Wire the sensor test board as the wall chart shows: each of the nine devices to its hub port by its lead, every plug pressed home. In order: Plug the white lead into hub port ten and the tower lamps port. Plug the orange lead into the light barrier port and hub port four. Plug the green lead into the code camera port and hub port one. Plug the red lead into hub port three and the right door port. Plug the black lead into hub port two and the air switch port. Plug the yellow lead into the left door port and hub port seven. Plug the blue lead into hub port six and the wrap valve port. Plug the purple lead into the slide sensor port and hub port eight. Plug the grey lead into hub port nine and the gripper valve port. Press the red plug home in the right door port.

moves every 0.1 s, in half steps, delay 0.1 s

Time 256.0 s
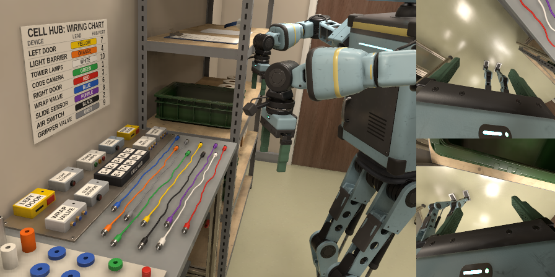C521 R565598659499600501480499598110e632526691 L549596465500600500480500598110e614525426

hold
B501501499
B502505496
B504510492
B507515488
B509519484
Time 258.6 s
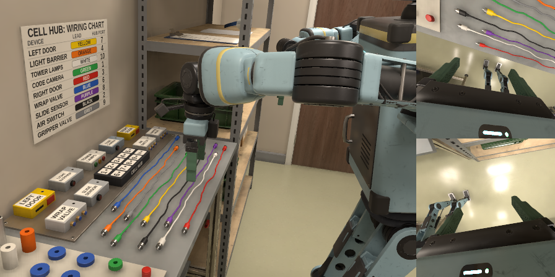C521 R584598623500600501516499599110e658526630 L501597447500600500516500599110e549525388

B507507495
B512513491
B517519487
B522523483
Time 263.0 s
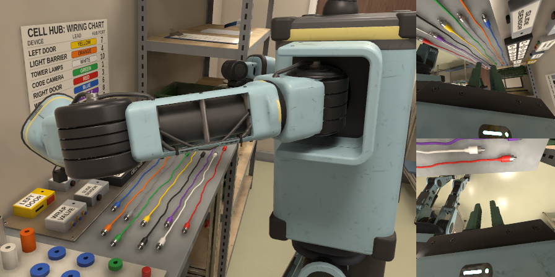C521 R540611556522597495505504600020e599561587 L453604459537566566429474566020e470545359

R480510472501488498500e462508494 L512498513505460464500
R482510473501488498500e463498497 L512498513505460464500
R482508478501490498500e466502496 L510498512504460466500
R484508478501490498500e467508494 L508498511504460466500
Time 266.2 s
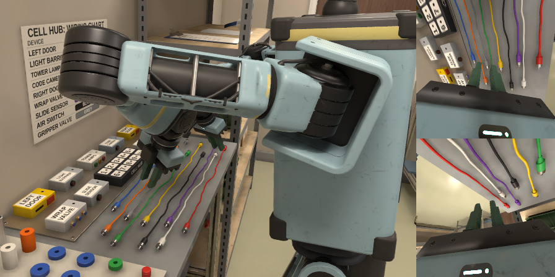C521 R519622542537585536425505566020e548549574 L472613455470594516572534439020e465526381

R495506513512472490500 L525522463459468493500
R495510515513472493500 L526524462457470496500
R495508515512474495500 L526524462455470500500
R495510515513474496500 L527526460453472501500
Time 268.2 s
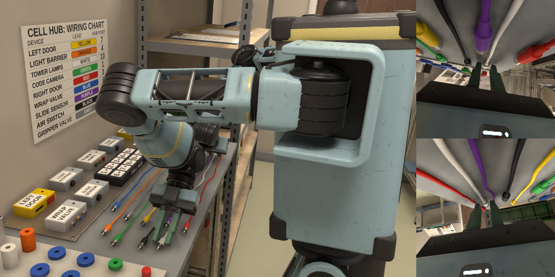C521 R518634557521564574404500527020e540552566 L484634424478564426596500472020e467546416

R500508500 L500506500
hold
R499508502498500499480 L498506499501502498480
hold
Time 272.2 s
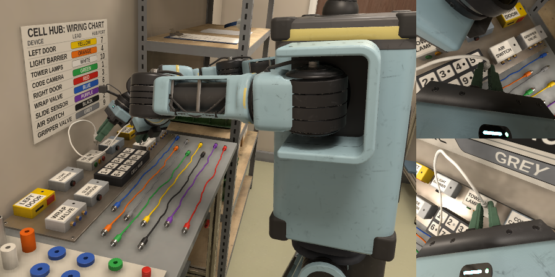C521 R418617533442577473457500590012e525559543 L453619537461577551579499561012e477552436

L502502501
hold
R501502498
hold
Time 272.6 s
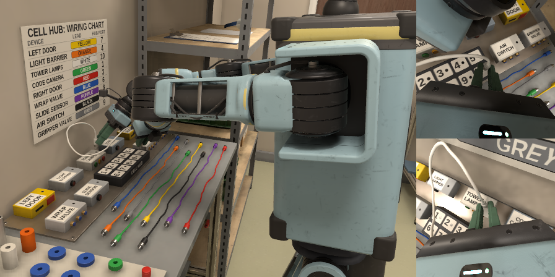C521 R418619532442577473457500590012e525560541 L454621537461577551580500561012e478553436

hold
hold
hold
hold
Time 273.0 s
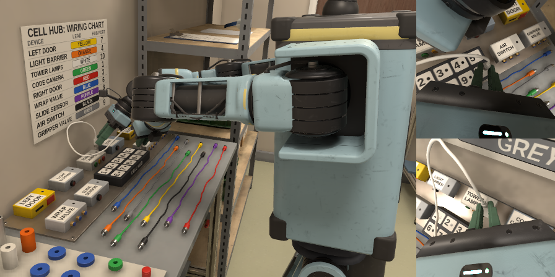C521 R418619532442577473457500590012e525560541 L454621537461577551580500561012e478553436

hold
R498504504 L504504502
R496510504 L505508503
R497514501 L504510500
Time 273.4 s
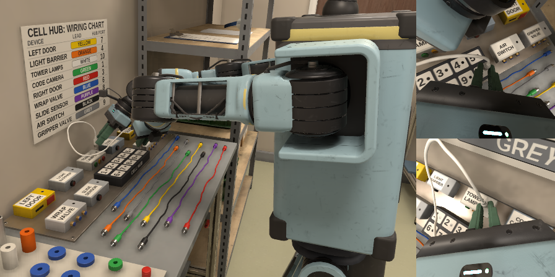C521 R418619533442577473457499590012e525560541 L454621538462577551580500561012e478553437

R499512497 L501510498
R500512500 L500512500
R500514500 L500514500
R500516500 L500516500
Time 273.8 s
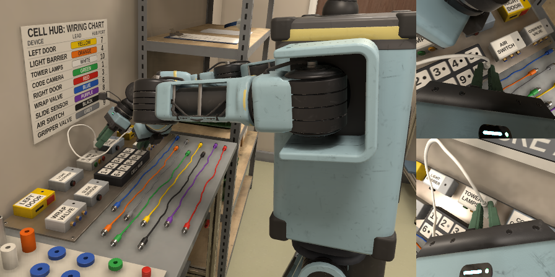C521 R417622533442577473457500590012e523561537 L455623538462577551580500561012e479555437

R500520500 L500520500
R497522501 L500524500
R498526499e486502457 L500526500
R500524500e491504473 L500522500
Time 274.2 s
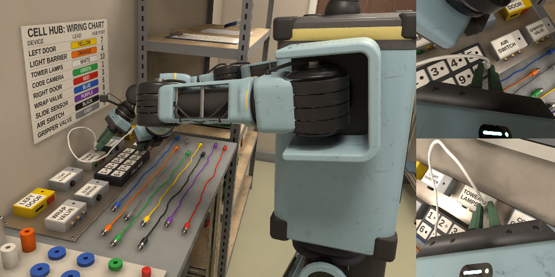C521 R418624533441576472457500590012e522562533 L455625538461576552579500561012e480556437

hold
hold
hold
R496506503501500498500e507506526 L500508500498500499500
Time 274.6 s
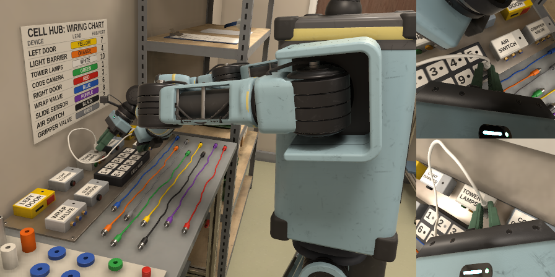C521 R418625533441576472457499590012e521561530 L455626538460576552579500561012e480557437

R499500502 L500498500500500500500
hold
R499500502502500501515 L500498500498500499514
R500500500502500501508 L500498500500500500508
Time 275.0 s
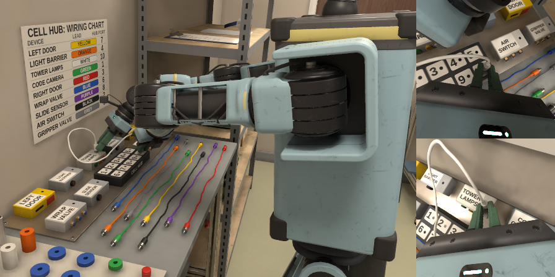C521 R418625533441576472457500590012e523563537 L455626538460576552579500561012e479557437

hold
R502498501
R504498502 L501500498
R509478505 L506482492
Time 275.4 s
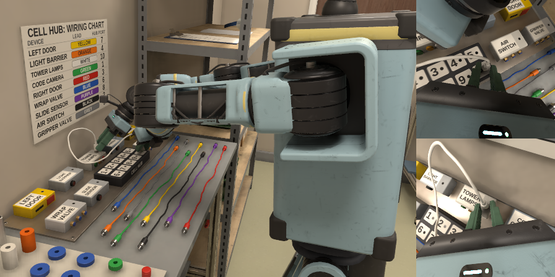C521 R417624533441576472457499590020e524562537 L454625538460575552579500561020e479556437

R516456508 L511462483e482468482
R525428513 L514440478498500499500
R535406511501500498500 L515422470
R540394514512494490500 L513416457487506495500
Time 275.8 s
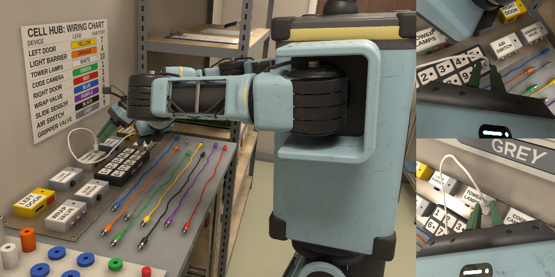C521 R420614534441576473457499590020e529558550 L456617535460576552579500561020e475550433

R544396515526486480500e505410534 L509422446469512491500
R547408517534480472500e494408508 L507436437457516487500
R553428520539478468500e492422494 L507454429451520486500
R554444521540476469500e489436486 L503468423451520486500
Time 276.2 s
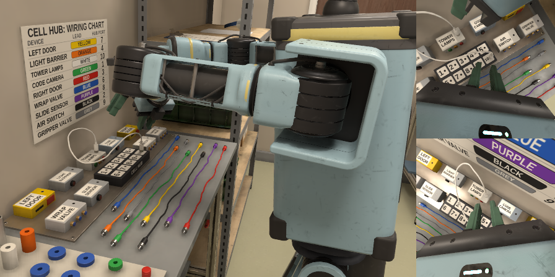C521 R430592538452586481449491586020e532540559 L458600523467586539584508554020e471535427

R554462521540478469500e490448484 L501482418452520485500
R556474522541478467500e490456484 L499492412452520485500
R560488524539478466500e492466485 L499502410449520485500
R560502524539478468500e495474488 L496512406450520488500
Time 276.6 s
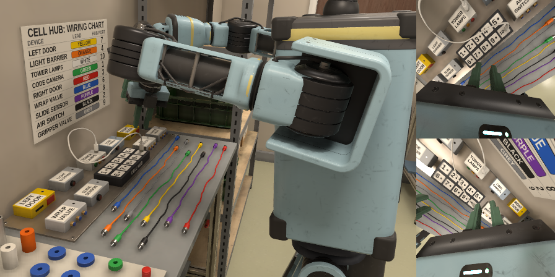C521 R442583542475597503433481572020e530528557 L458595506479597510592516536020e470528424

R561510526540478469500 L495518403451520486500
R564528528540478469500 L495532394449520485500
R564538528540478469500 L493538394451520486500e496512494
R563552530540480469500 L492548391451520486500e498518495
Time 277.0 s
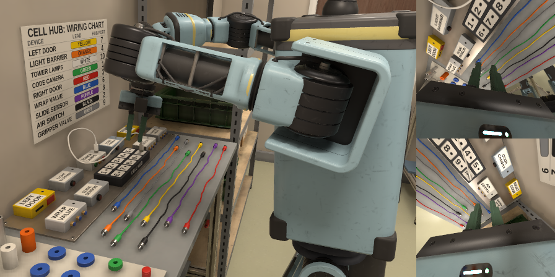C521 R455585547496596529418480554020e530524556 L457599485487596477597517515020e469528422

R563566530540480469500 L491556390450520488500e496528494
R561580531538480470500 L490562392452518489500e496538496
R558594532538480470500 L491568394453518487500e496546498
R551598532536482473500 L489566407457516487500e501548503
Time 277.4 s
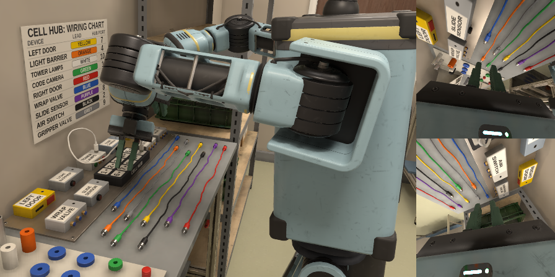C521 R469599553510582556407488535020e529528554 L455610461489583445599511495020e468534420

R544610529531482475500 L490570419462516490500e504552509
R528596525522488484500 L493558443474512494500
R514576516511494492500 L495540466486506497500
R506548510504498497500 L499524484494502499500
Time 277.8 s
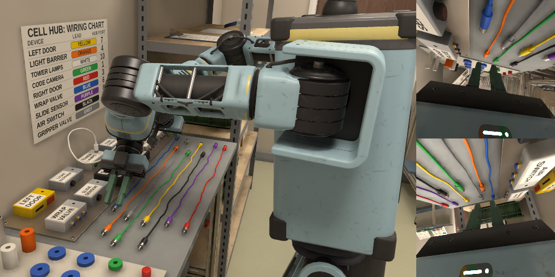C521 R478621560516565574402499522020e525541550 L452624444487566426599500483020e469544421

hold
R502502501500500500500
hold
R500502500 L500502500
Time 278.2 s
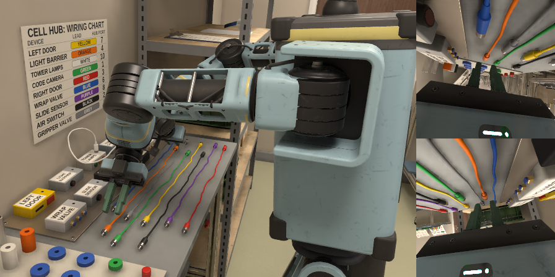C521 R479627561516564575402500521020e525546548 L452627442486564424598500482020e469546421

hold
R501504503 L499504497500502500500
R504514518 L497514483500510500500
R507526530498502499500e514526516 L497524471500518500500
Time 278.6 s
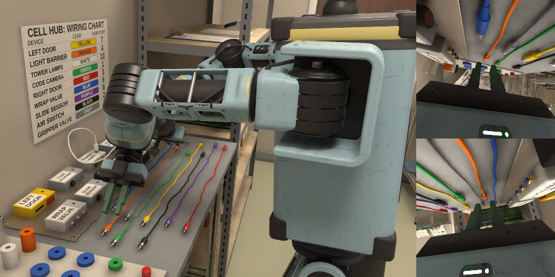C521 R480628562516564575402500521020e525546548 L452628441485564425598500480020e469546421

R506530532e514530516 L495528470
R504526527 L494526477500504500500
R504520515 L495522484
R502514505 L497514492
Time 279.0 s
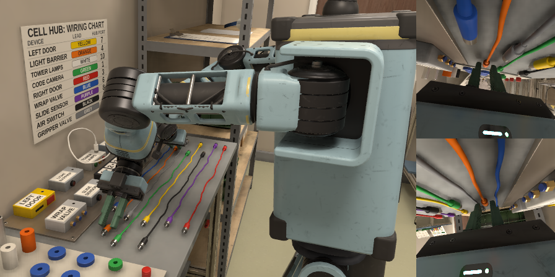C521 R481633568517564575402500522020e528551551 L450634435480564426596499473020e468548417

R499508502 L499508497
R501508503 L500506500
hold
hold
R500508500500500500480 L499504502500500500480
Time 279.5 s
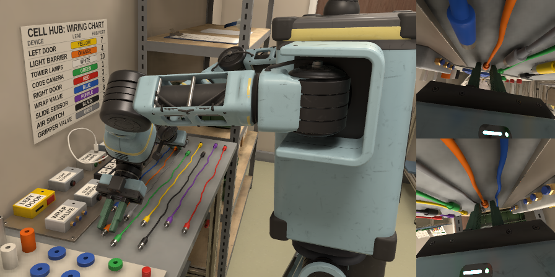C521 R481634568517564575402500522020e528552551 L450635434480564426596500473020e468549417

hold
R499508502
hold
hold
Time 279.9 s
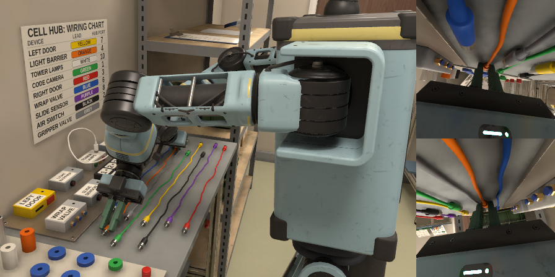C521 R482634568518563575403501522012e528553550 L450635435480563425596499473012e468550417

hold
R499474502 L500472500502498501500
R500438500494500504500 L502438501506496501500
R500402500482506509500 L500404504519490507500e483416453
R505392494471510512500 L506394505530482511500e486406435
